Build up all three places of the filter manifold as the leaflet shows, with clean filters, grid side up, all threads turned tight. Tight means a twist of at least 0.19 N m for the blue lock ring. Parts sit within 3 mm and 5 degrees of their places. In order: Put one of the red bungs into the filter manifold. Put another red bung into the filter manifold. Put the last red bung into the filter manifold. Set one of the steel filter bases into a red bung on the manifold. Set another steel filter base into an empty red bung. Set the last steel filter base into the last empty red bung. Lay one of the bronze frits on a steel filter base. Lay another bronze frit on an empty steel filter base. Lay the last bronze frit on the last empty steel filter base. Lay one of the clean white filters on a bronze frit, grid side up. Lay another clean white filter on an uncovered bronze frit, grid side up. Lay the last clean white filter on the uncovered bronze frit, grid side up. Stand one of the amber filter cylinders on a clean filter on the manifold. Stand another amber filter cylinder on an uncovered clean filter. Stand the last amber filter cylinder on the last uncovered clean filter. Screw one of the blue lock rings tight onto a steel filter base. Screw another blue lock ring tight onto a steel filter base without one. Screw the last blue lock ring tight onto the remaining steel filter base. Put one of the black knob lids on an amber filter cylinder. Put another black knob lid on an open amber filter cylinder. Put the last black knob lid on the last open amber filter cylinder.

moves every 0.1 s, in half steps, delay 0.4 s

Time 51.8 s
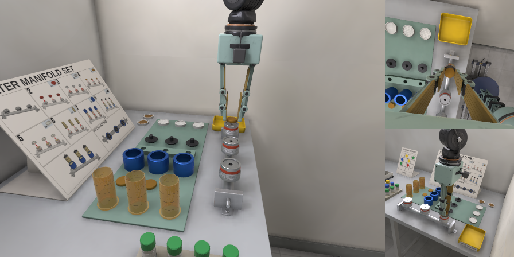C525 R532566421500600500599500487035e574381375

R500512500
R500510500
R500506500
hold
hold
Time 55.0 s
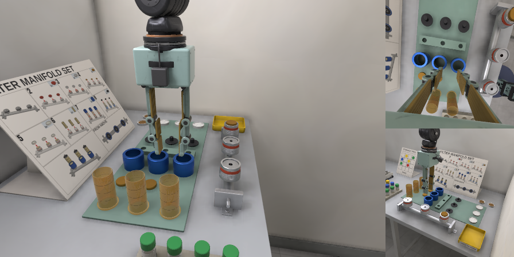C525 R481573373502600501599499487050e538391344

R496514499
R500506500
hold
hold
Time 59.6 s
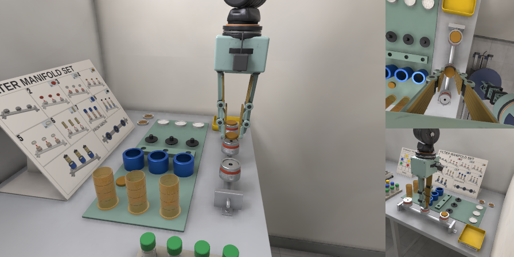C525 R528566391500600500599500487035e568375359

R499512499
R500514497
R501510499
R500506500
hold
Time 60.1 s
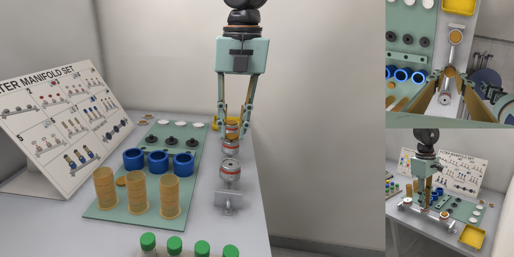C525 R528567391500600500599500487035e567376360

hold
hold
R501500499500500500515
hold
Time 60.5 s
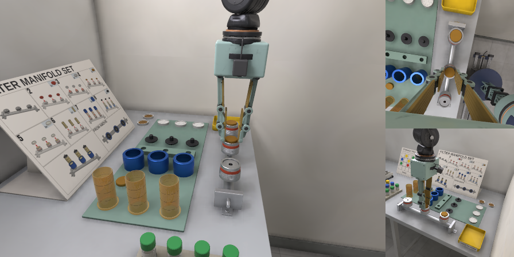C525 R528569391500600500599500487035e566377360

R500500500
hold
hold
hold
hold
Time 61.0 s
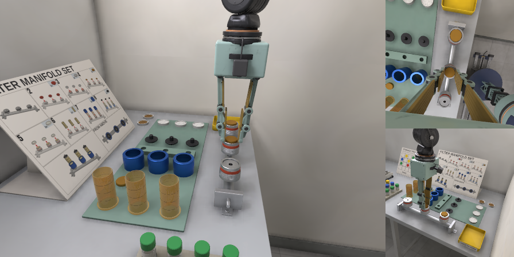C525 R528569391500600500599500487035e566377360

R500494500
R496488499
R476478493
R452472486
R424480477
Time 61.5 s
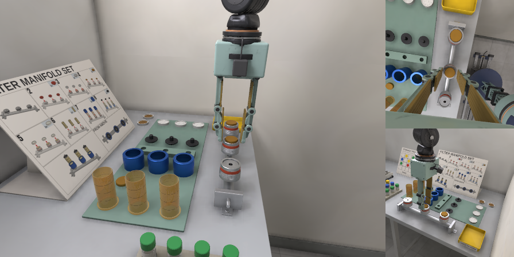C525 R528569391500600500599500487050e566377360

R405496470
R394510467
R394512467
R394516467
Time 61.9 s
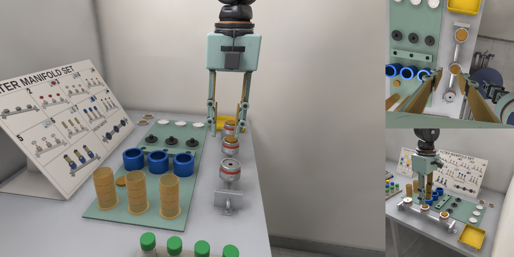C525 R518564388500600500599500487050e564376355

R394522467
R396526468
R396528468
R396532468
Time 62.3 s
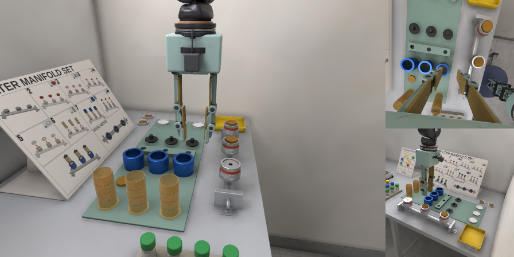C525 R496566381502600500599498487050e551383349

R398536468
R407540471
R420540475
R442538484
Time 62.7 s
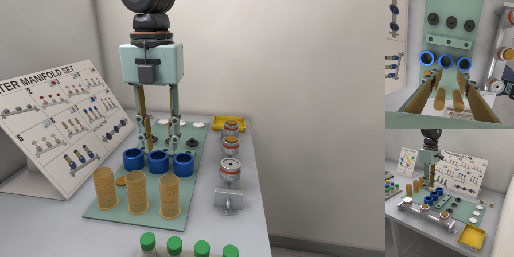C525 R473572373502600500599498487050e537393345

R465532490
R484520496
R496510499
hold
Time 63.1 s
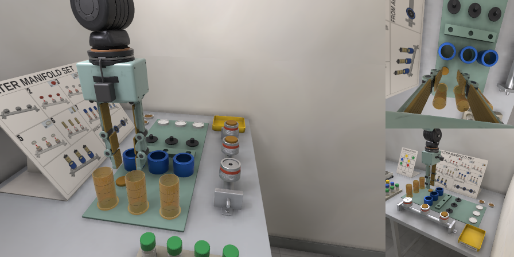C525 R457580368502600500599498487050e525404341

R501502501
hold
hold
R500508500
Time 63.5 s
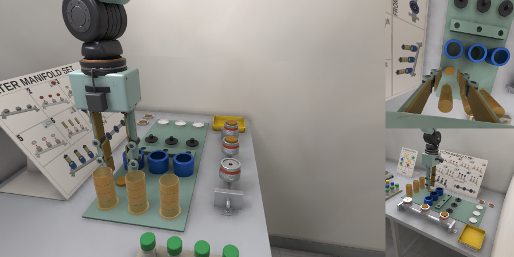C525 R454583367501600500599499487050e523406341

R499516501
R499524501
R500526500
R500520500
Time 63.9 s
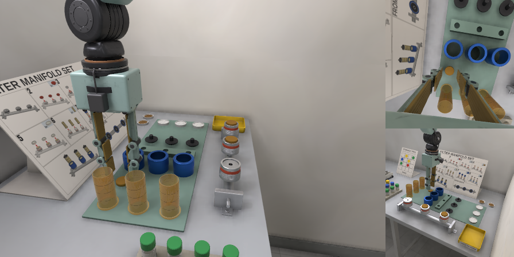C525 R455583367500600500599500487050e523406342

R500512500
hold
R500502500
hold
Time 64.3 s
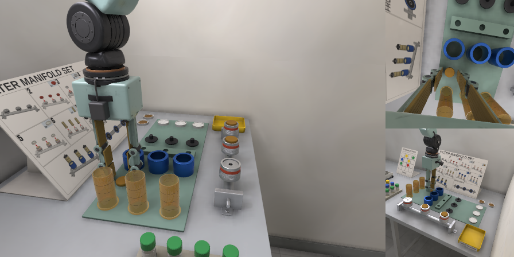C525 R454588367500600500599500487050e521410343

hold
R500500500500500500482
hold
hold
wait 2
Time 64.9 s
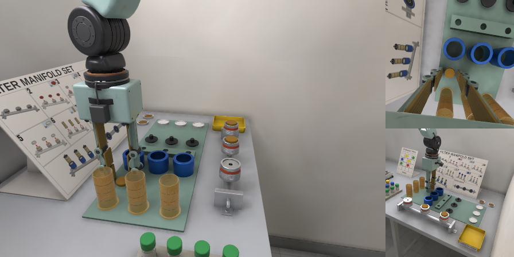C525 R454589367500600500599500487050e521410343

hold
R500498500500500500496
R500492500
R510480499
R528466497
R551456495
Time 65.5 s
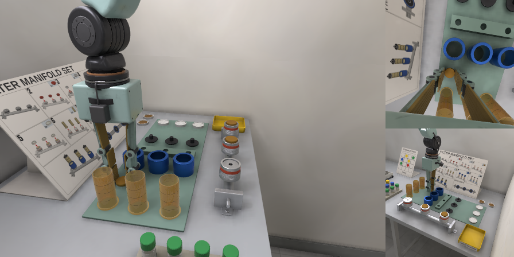C525 R454589367500600500599500487035e521410343

R572452493
R588454492
R595456491
R598462491
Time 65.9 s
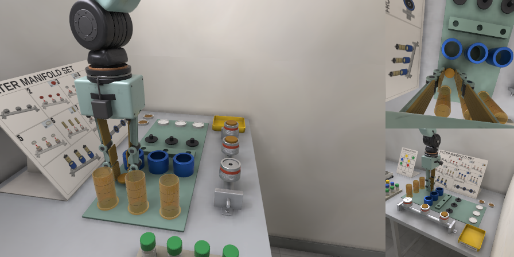C525 R458584367499600500599501487035e526403342

R599464492
R598466491
R599470489
R600474491
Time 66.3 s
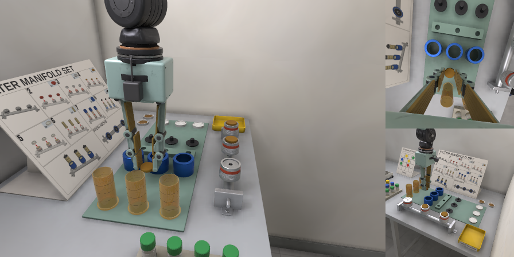C525 R477574365498600501599502487035e539389341

R600476491
R598480491
R591488492
R572500493
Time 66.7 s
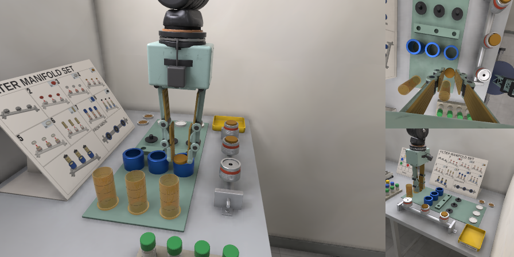C525 R496568364498600500599502487035e549380340

R547510496
R521514499
R507512499
hold
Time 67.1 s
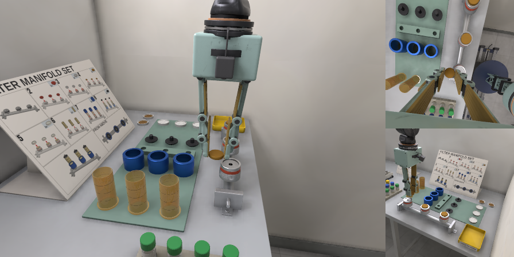C525 R518564362498600500599502487035e563371340

hold
hold
R500504500
R501508501
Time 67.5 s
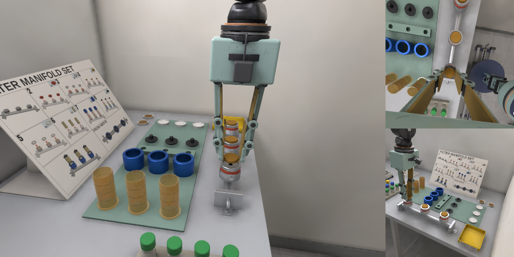C525 R523566362500600500599500487035e562372341

R501512501
R500514500
R500510500
R500506500
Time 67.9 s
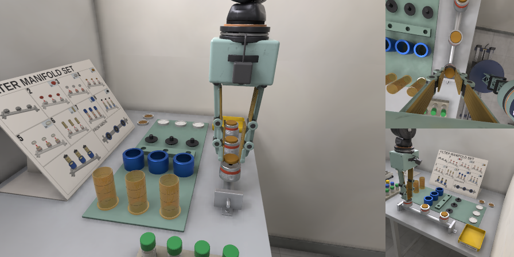C525 R523567362500600500599500487035e561372342

hold
hold
hold
R500500500500500500525
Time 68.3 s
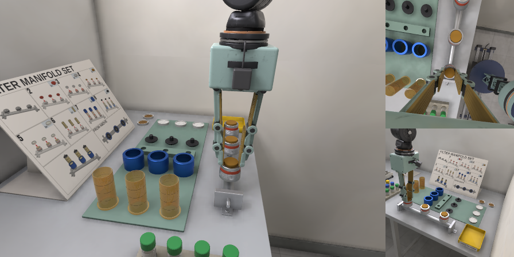C525 R523569362500600500599500487035e559374343

hold
hold
hold
hold
hold
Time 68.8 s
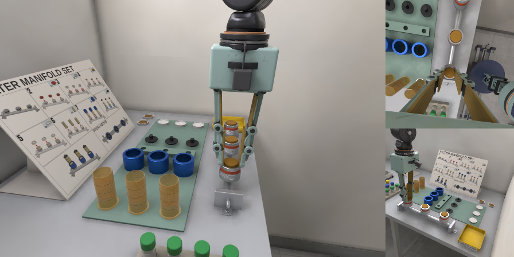C525 R523569362500600500599500487036e559374343

hold
R500494500
R500486503
R497476523
R491470548
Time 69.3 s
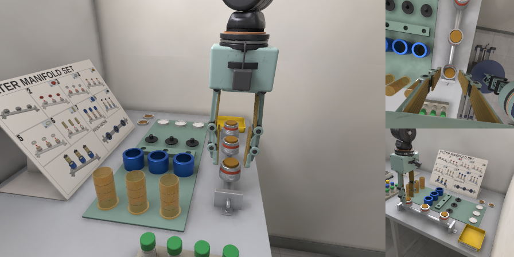C525 R523569362500600500599500487060e559374343

R487476578
R482486599
R481496609
R482498610
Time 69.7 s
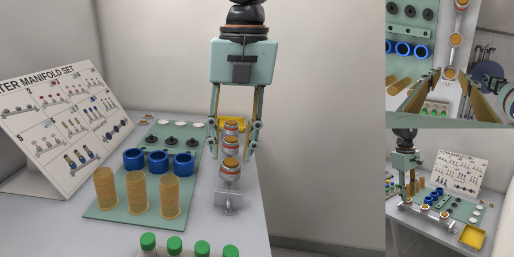C525 R522565367500600500599500487060e563372343

R482504610
R482508610
R481510609
R481514609
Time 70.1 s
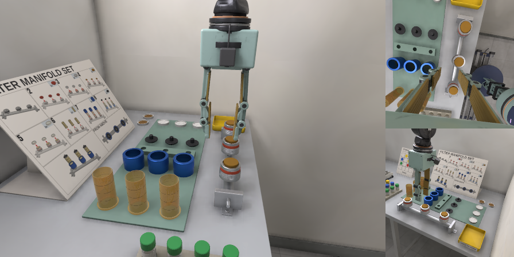C525 R518562388500600498599499487060e565375355

R482518607
R482520607
R481522609
R481526609
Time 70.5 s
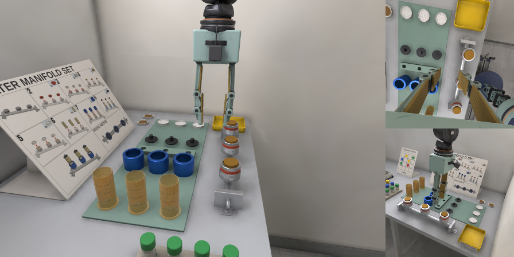C525 R514564412501600498599499487060e564383369

R482530605
R482534602
R482544593
R487548581
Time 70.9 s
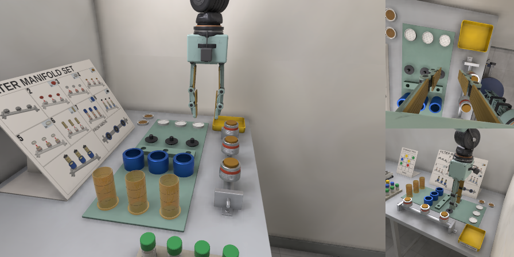C525 R510568432501600498599499487060e563391379

R491546554
R494536528
R497522511
R500512503
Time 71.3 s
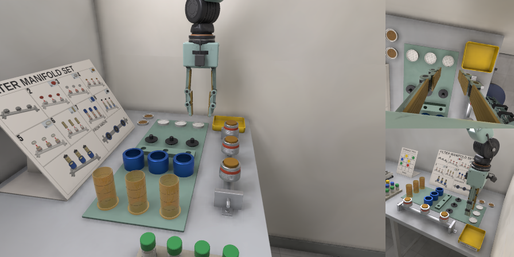C525 R506577454501600498599499487060e559407395

hold
hold
R500508500
R500518500
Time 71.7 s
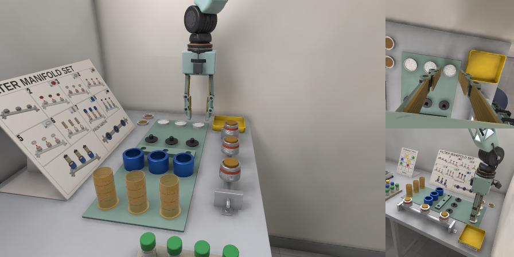C525 R506582458501600499599499487060e558412398

R500526500
R500528500
R500522500
R500514500
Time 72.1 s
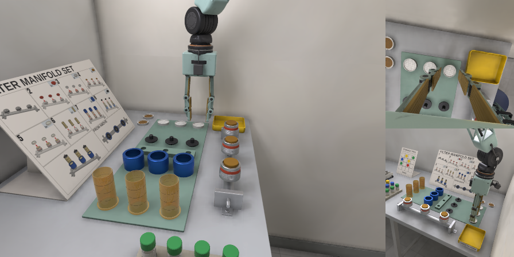C525 R506584458500600500599500487060e558412398

hold
R500502500
hold
hold
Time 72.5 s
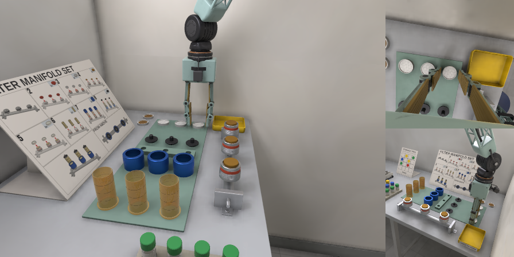C525 R506589458500600500599500487060e556415400

R500500500500500500485
hold
hold
hold
R500498500
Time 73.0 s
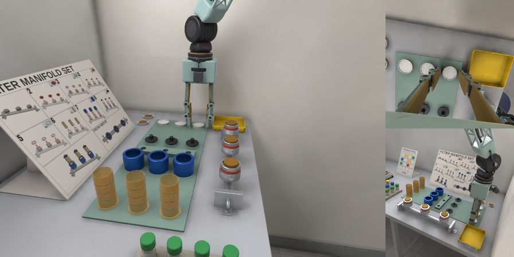C525 R506589458500600500599500487060e556415400

R500494500
R503486497500500500497
R510468487
R520450472
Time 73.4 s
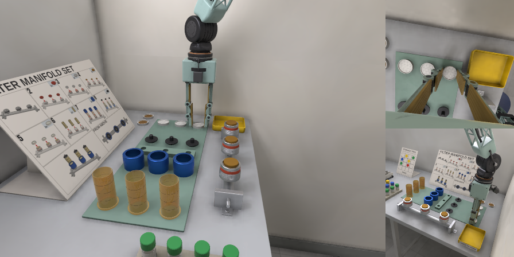C525 R506589458500600500599500487047e556415400

R533436451
R544436437
R550438428
R553440425
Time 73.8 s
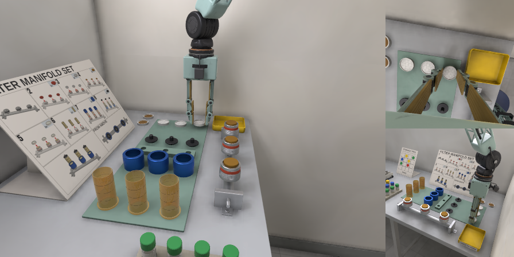C525 R508583455500600500599500487047e559409396

R554446421
R556454420
R553468423
R549484430
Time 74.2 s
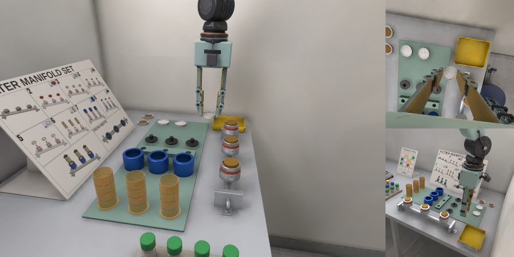C525 R517571443499600501599501487047e565396388

R534504449
R520518472
R507518490
R503510497
